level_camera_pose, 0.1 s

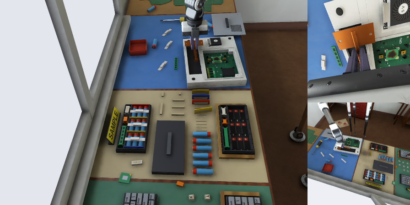R 121 850 1236, 1 100 1, 100 -1 -1, 7. Base. Camera 1679, -5 69 72, 100 8 0
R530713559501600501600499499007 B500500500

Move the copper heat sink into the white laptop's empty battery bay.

R529717561500600504600500499000
